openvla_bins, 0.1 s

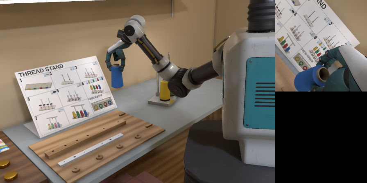R -98 -108 1150, 4 94 34, -88 -12 45, 38, tips 15 20 124, 24 73 125, 6 72 125, -10 42 56, -22 42 51. Base. Camera 523, -5 -94 -34

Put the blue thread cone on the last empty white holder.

134 126 131 128 131 128 63 128 128 128 128 128 128 128 128 128 128 128 128 128 128 128 128 128 128
